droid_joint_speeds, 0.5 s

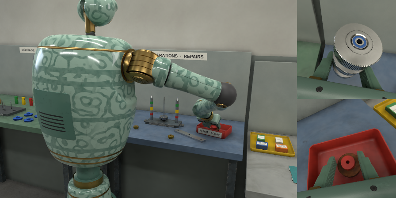R joints 63 57 -89 93 26 -51 -82, 592 -359 890, 76 -11 -64, -14 -99 0, 44. L joints 87 63 -92 113 54 -68 -89, 582 313 1055, 77 5 -64, 6 -100 0, 49. Torso joints 375. Base. Camera -737 -712 1372, 84 48 -25, 50 -87 1

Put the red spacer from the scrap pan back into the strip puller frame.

[0.01, 0.01, 0.00, 0.02, 0.02, -0.02, -0.01, 0.84, 0.00, 0.00, 0.00, 0.00, 0.00, 0.00, 0.00, 0.63, 0.000, 0.000, 0.000, 0.000]
